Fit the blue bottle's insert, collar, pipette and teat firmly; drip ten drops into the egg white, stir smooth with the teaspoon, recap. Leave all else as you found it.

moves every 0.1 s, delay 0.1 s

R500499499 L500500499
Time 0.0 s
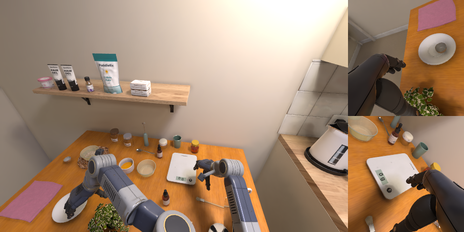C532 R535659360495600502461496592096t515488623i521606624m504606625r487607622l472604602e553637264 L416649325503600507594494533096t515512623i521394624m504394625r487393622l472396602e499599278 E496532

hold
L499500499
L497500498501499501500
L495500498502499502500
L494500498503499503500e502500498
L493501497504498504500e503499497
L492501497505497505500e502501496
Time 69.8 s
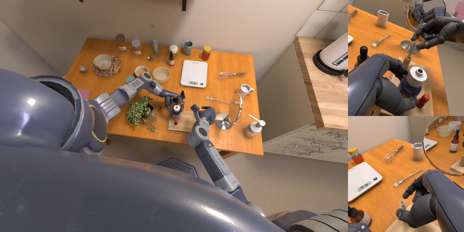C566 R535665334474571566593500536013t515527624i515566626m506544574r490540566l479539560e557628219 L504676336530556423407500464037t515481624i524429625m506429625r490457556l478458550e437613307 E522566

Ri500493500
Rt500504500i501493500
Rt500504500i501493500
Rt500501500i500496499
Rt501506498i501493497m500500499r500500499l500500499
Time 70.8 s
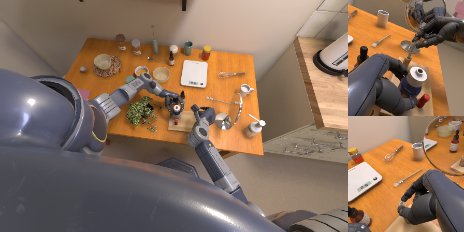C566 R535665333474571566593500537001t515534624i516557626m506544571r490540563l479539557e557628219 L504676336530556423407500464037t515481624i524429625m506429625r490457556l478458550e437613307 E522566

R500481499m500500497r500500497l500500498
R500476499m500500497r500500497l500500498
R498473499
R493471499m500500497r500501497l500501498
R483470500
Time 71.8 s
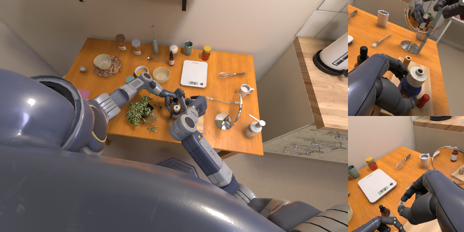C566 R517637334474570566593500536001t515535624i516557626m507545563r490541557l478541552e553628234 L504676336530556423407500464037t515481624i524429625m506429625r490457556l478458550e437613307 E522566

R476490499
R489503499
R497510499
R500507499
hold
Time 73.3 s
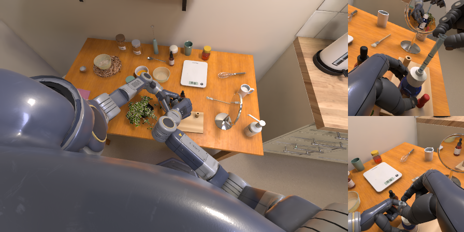C566 R505646334475572565593499536001t515535624i516557626m507545563r490543556l478542551e549627240 L505676336530556423407500464037t515481624i524429625m506429625r490457556l478458550e437613307 E522566

R501528498
R501521498
R500514499
R500507499
hold
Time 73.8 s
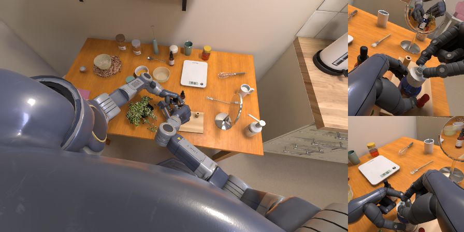C566 R505660334475572565593499536001t515535624i516557626m507545563r490543556l478542551e550628238 L505676336530556423407500464037t515481624i524429625m506429625r490457556l478458550e437613307 E522566

hold
Rt501506498i501494498
Rt500499500i500499500
Rt500499500i500502500
Rt500498500i500503500
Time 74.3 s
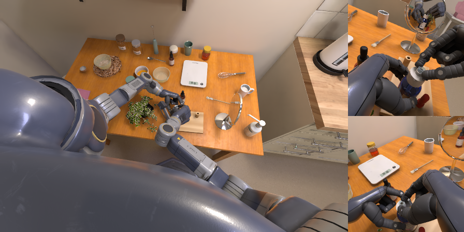C566 R505660334475572565593499536003t515533624i516558626m507545563r490543556l478542551e550628238 L505676336530556423407500464037t515481624i524429625m506429625r490457556l478458550e437613307 E522566

Rt500497500i499504500
Rt500492500i499509500m500500502r500499502l500499502
Rt500493500m500501504r500497503l500498504
Rt500496500m500499507r500499505l500499503
Rm500499504r500499503l501498503
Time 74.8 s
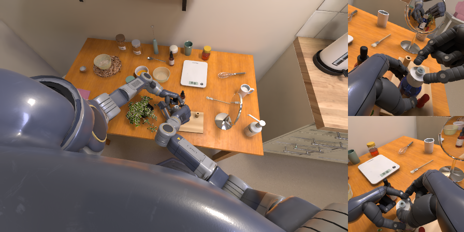C566 R505660334475572565593499536014t515526624i515566626m507545565r490542558l478540553e550628238 L505676336530556423407500464037t515481624i524429625m506429625r490457556l478458550e437613307 E522566

Rm500498505l501498503
Ri500500499m500499504r500499505
Rl500500502
R501496499m500500502r500500504
R500491499m499501502l500501501
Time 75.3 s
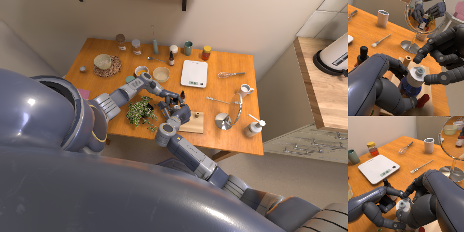C566 R505660334475572565593499536015t515526624i515568625m507543573r490540564l479538557e550628238 L505676336530556423407500464037t515481624i524429625m506429625r490457556l478458550e437613307 E522566

R498490498l501500501
R493492496l501500501
R490495494
R489498494
R491499495
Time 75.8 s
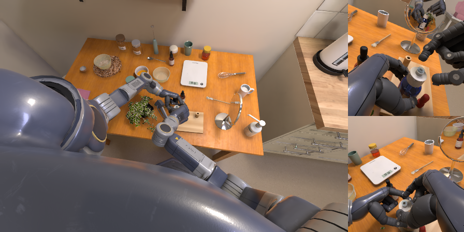C566 R503656333475572565593499536016t515526624i515569625m506544574r490541566l479539559e549627240 L505676336530556423407500464037t515481624i524429625m506429625r490457556l478458550e437613307 E522566

hold
R499501498
R501504499
R501506499
R501507499
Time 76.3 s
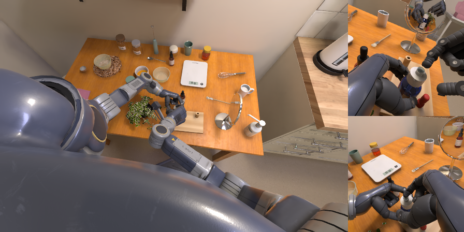C566 R500657332475572565593499536016t515526624i515569625m506544574r490541566l479539559e548627240 L505676336530556423407500464037t515481624i524429625m506429625r490457556l478458550e437613307 E522566

R500507499
R500509498
R500512498i499501501
R501514499i498501501
R500514499
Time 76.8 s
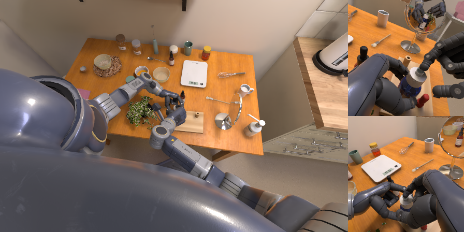C566 R500659332476571567593498536015t515526624i517567625m506544574r490541566l479539559e548627241 L504676337530556423407500464037t514481624i524430625m506429625r490457556l478458550e437613308 E522566

R500514498i497503501
hold
Lt505462487
R500514499i496504502
R500509499
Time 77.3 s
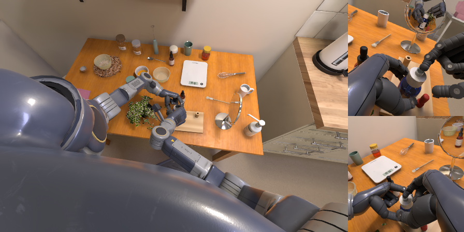C566 R500659333476570567593497536015t515525624i517567625m506544574r490541566l479539559e548627241 L504676337530556423407500464037t514481624i524430625m506429625r490457556l478458550e437613308 E522566

R500500499i495504502
R501494498i495504501
R503490495
R505495489i499500499
R508511482i501498498
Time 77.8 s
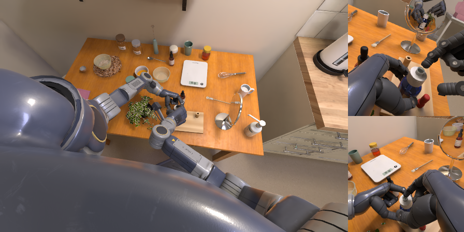C566 R501657331476572565593498536017t515525624i514571627m506544574r490541566l479539559e549627239 L505676336530556423407500464037t515481624i524429625m506429625r490457556l478458550e437613307 E522566

R510526476501500501500i501497498
R512534472
R512532474
R509524480500500501500
R505514488
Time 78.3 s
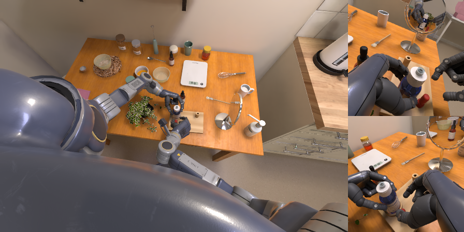C566 R506670319475571566593499536015t515526624i515568625m506544575r490541566l479539559e555629229 L505676336530556423407500464037t515481624i524429625m506429625r490457556l478458550e437613307 E522566

R502505495
hold
R500500499
hold
R500503501
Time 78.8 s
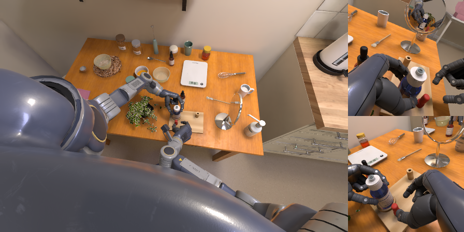C566 R507674316474571565593500536015t515526624i515568625m506544575r490541566l479539559e556629227 L505676336530556423407500464037t515481624i524429625m506429625r490457556l478458550e437613307 E522566

R498507504
R497512507501500500500
R496515509
R496514509
R497511507
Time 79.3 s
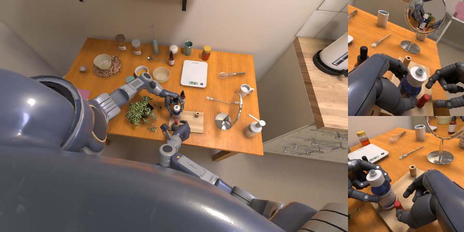C566 R506679319475571566593500536015t515526624i515568625m506544575r490541566l479539559e554629231 L505676336530556423407500464037t515481624i524429625m506429625r490457556l478458550e437613307 E522566

R499507504
hold
R500500499
hold
hold
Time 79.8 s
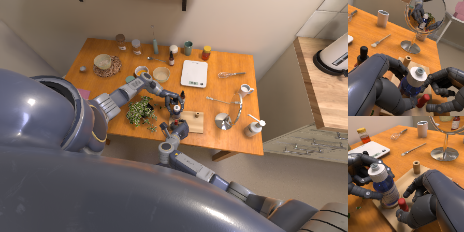C566 R505682322474571566593500536015t515526624i515568625m506544575r490541566l479539559e552628233 L505676336530556423407500464037t515481624i524429625m506429625r490457556l478458550e437613307 E522566

Rt500504500i500497500
hold
Rt500504500i500497500
Rt500504500i500497500
Rt500504500i500497500
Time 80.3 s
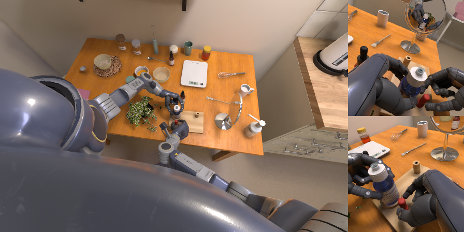C566 R505682322474571566593500537010t515529624i515565625m506544574r490541566l479539559e552628233 L505676336530556423407500464037t515481624i524429625m506429625r490457556l478458550e437613307 E522566

Ri500497500
Rt500504500i500496500
Rt500504500i500496500
Rt500499500i500498500
Rt500504499i500497499m500500499
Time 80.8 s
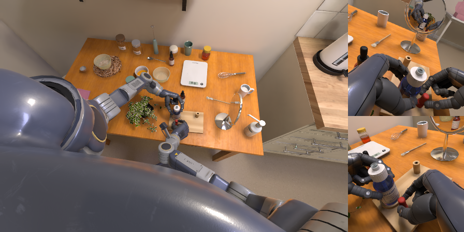C566 R505682322474571566593500537004t515534625i516561625m506544574r490541566l479539559e552628233 L505676336530556423407500464037t515481624i524429625m506429625r490457556l478458550e437613307 E522566

Rt500509497i501492497m500500497r500500497l500501498
Rt501513495i502489496l501500497
Rt501511496m500500497r500500497l501500497
Rt501510497m500500497r500500497l501500498
R500495499i501491497m500500497r500500497l500500498
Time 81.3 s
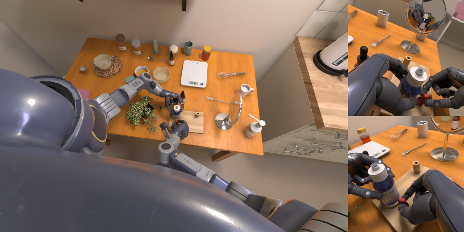C566 R505682322474571566593500536000t515537623i516558624m506544572r490540563l479539556e552628233 L505676336530556423407500464037t515481624i524429625m506429625r490457556l478458550e437613307 E522566

R500486499m500500497r500500497l500500498
R501477499m500500497r500500497l500500498
R501469500
R501459503t502509497m500500497r500501497l500501498
R501449507
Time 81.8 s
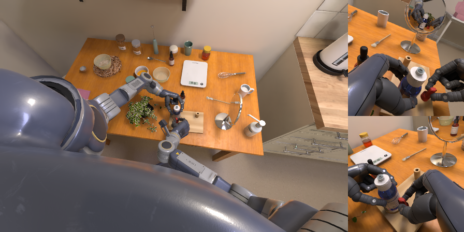C566 R505673322474571566593500537000t515537623i516558624m506544567r491540559l479539553e553629232 L505676336530556423407500464037t515481624i524429625m506429625r490457556l478458550e437613307 E522566

R501445509m500500497
R501445510m500500497r499501499l500501499
R501454511
R501469512
R501489513r500501499l500501500
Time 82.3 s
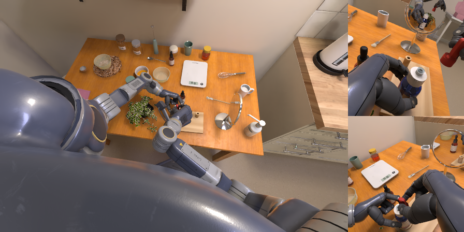C566 R505645327474571566593500537000t515537623i516558624m506545563r490542557l478541551e551628236 L505676336530556423407500464037t515481624i524429625m506429625r490457556l478458550e437613307 E522566

R501510514
R501522511
R501523505
R501517500
R500508499
